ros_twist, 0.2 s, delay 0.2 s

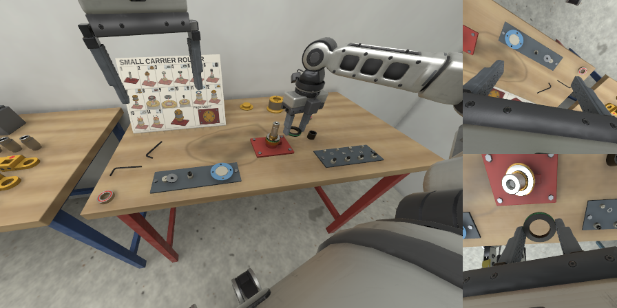R 393 -408 128, -1 0 -100, -13 -99 0, 49. L 400 -53 321, 0 0 -100, 0 100 0, 110. Base. Camera 113 -37 422, 64 -32 -70, -45 -89 0

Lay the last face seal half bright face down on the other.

right_twist: {linear: {x: 0.175, y: 0.011, z: -0.009}, angular: {x: 0.00, y: 0.00, z: 0.00}}
right_gripper: {position: 0.039}
left_twist: {linear: {x: 0.000, y: 0.000, z: 0.000}, angular: {x: 0.00, y: 0.00, z: 0.00}}
left_gripper: {position: 0.110}
cmd_vel: {linear: {x: 0.000, y: 0.000}, angular: {z: 0.00}}
